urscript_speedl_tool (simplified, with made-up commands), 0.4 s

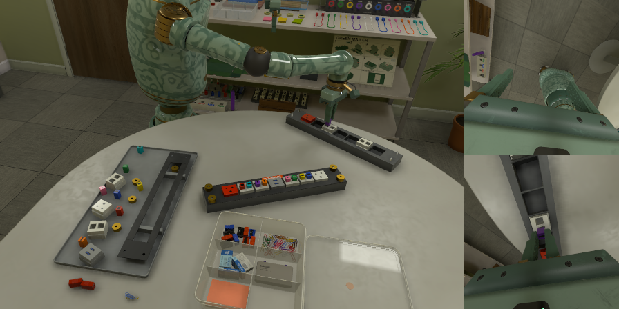R 364 684 1130, -1 100 -1, -70 -1 -72, 14. L 198 530 1695, 0 100 0, -10 0 -100, 110. Base. Camera 763, 1 61 80, 100 -1 0

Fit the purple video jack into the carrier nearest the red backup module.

right: speedl(in_tool([-0.003, -0.001, 0.028, 0.00, 0.00, 0.00]), a=5)
right: rq_move(239)
left: speedl(in_tool([0.000, 0.000, 0.000, 0.00, 0.00, 0.00]), a=5)
left: rq_move(0)
set_base([0.000, 0.000, 0.000])
